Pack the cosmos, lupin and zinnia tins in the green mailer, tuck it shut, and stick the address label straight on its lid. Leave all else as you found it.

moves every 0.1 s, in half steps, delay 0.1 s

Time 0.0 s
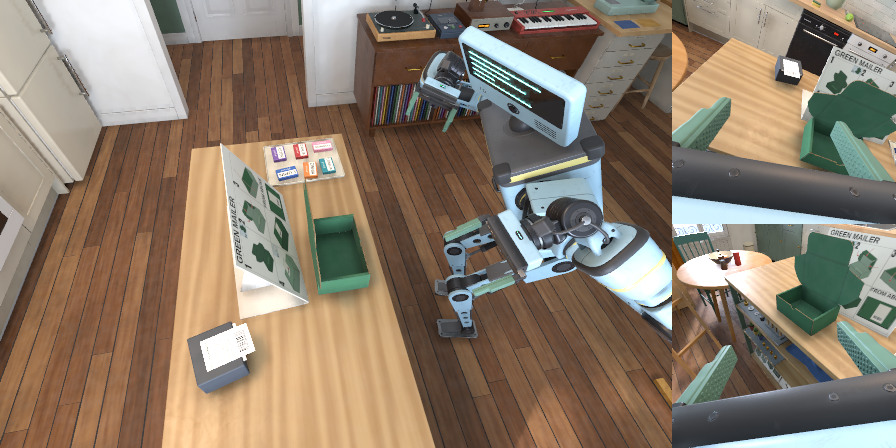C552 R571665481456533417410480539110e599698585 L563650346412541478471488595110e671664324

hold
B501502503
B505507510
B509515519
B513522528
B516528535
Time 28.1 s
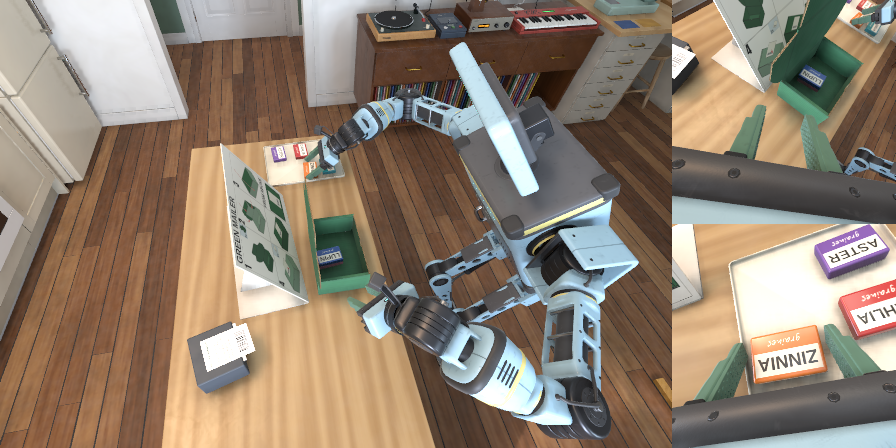C552 R477730498429569492489500599077e573700554 L516678342454567558578500562039e607676288

hold
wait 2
R500468500
R502436496e492476500
R507430476500498500500
R514446453500494500500
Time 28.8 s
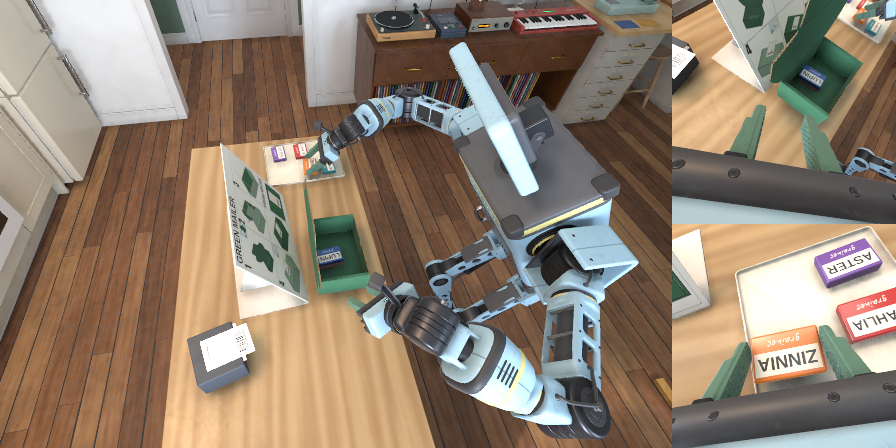C552 R478723497428569492489500599074e572697554 L516678342454567558578500562039e607675288

R524464427500490500500
R531472407500490500500
R533476398500490500500
R533476398500488500500e450504451
R533480398500488500500e449502443
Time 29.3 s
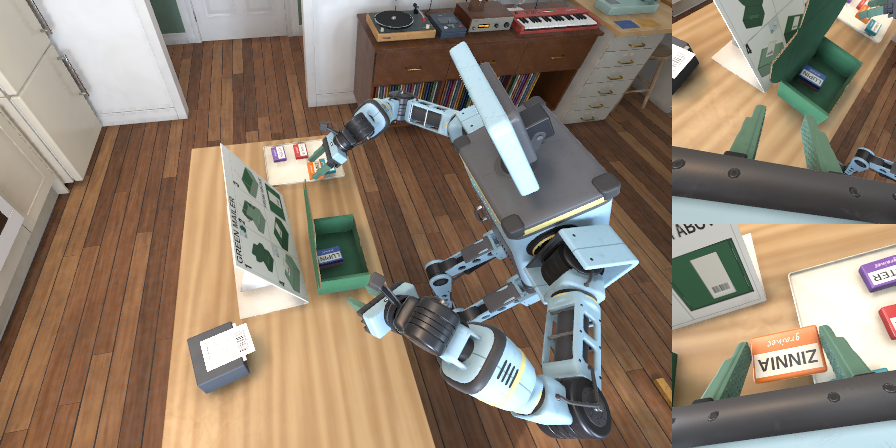C552 R484713477429569486481500598074e563698546 L517678342454567558578500562039e607675288

R531482397500490500500e447502435
R529484397500492500500e448502429
R527488397500494500500e450502423
R525492395500496500500e452502415
R523494395
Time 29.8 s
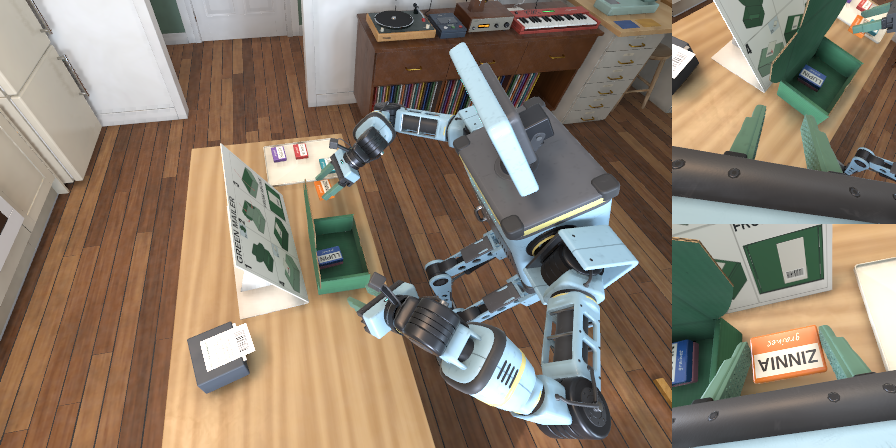C552 R492709449431570481473500596074e549699529 L516678342454567558578500562039e607676288

R521498395
R519500395
R519500395
R521498395e479486403
R521498395e483466409
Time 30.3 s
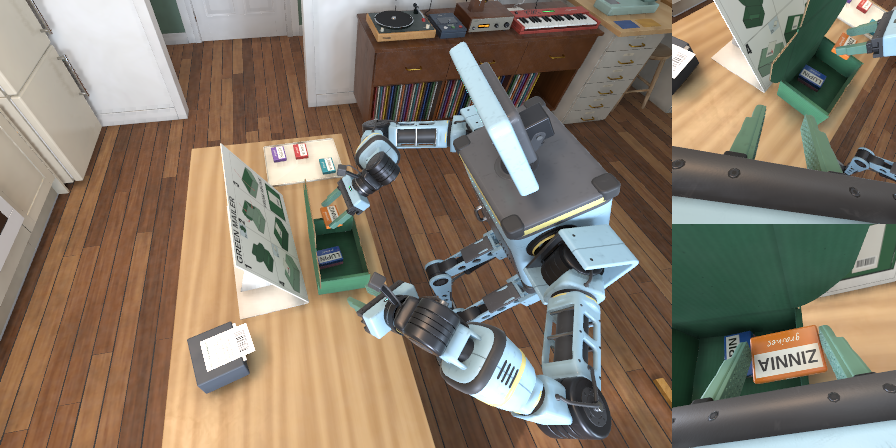C552 R498708421431570480472500596074e539699503 L516678342454567558578500562039e607675288

R519498401e490468415
R511500438e497482446
hold
R500500500
hold
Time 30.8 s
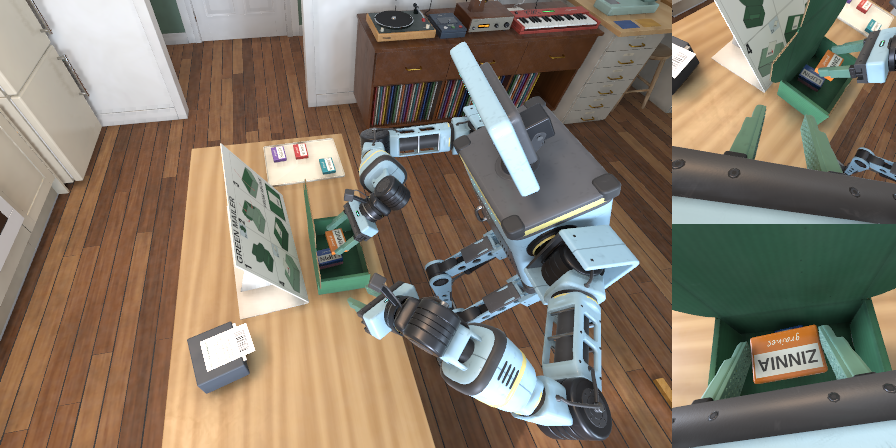C552 R501708401431570480473500596074e536693485 L517678342454567558578500562039e607675288

R498504500
R488522499
R478542499
R476548497
R480546497
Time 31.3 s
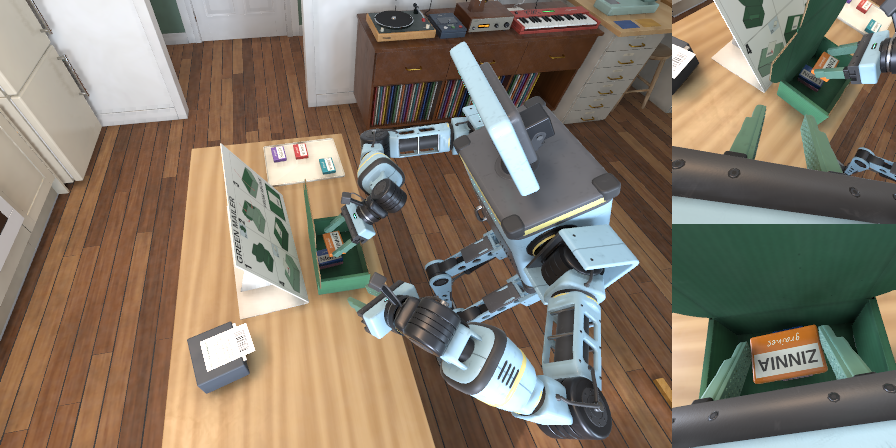C552 R499712401431570480472500596074e537696486 L517678342454567558578500562039e607675288

R488542499
R496534500
R500522500
R500510500500500500514
R500504500
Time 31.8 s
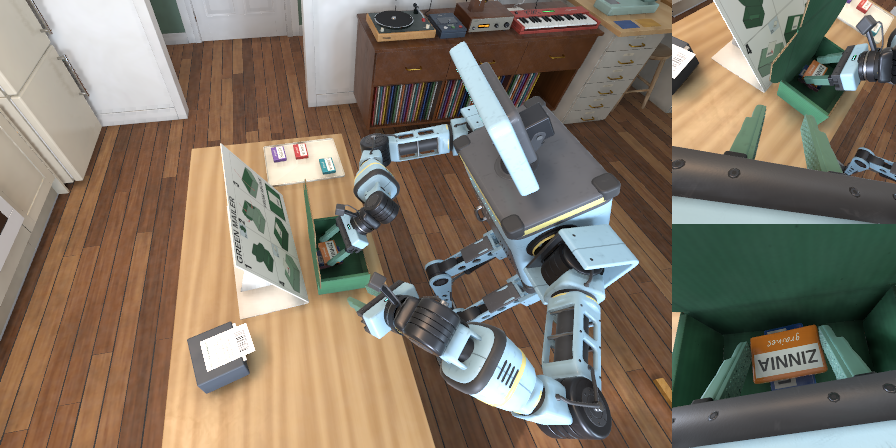C552 R496722401431570480472500596074e538701487 L516678342454567558578500562039e607675288

hold
hold
hold
hold
R508466502 L490502509496506498500
R514434505500498500497 L479504519490514495500
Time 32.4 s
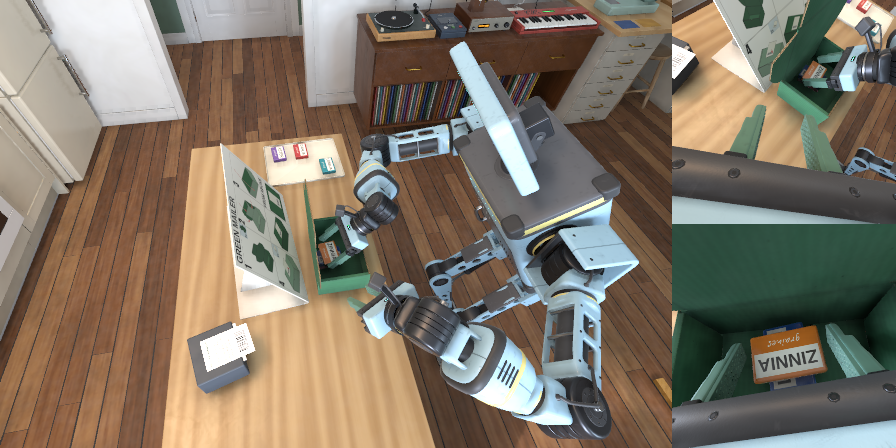C552 R496723401431570480472500596088e538701487 L516678342454567558578500562039e607675288

R519418515500492500500 L473504527488518495500
R521426529502486498489 L473504525488516495500
R512438547504476496500 L475504525488516495500
R499450560504468494492 L475502523488516495500
R491456568504464494500 L473504525488516495500
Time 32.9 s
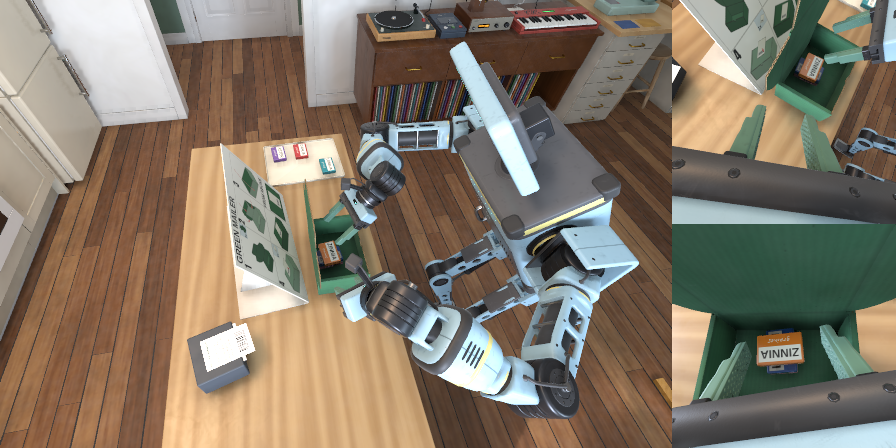C552 R500703408435571472459499591070e536692493 L510679349466575557587502549039e595672295

R491458566504462494492 L473504525488516495500
R493456566504462494500 L475504523488516495500
R493456568504462494492 L475502521488516495500
R493458568504462494500 L475504521488516495500
R493458568504462494493 L473504523488514495500
